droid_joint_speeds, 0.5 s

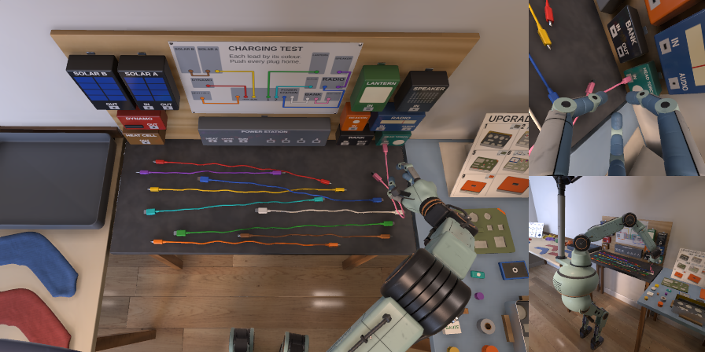R joints 42 52 83 -91 -50 109, 590 -325 877, 76 28 -59, 57 -71 41, 32, tips 0 -24 146, 20 12 146, -21 12 147. Torso joints 263. Base. Camera 172 38 1877, 35 3 -94, 10 -100 1

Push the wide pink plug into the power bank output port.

[0.06, 0.35, -0.38, -0.30, -0.29, -0.04, 0.77, 0.000, 0.000, 0.000, 0.000, 0.000, 0.000, 0.000, 0.000, 0.000, 0.000, 0.000, 0.000, 0.000]
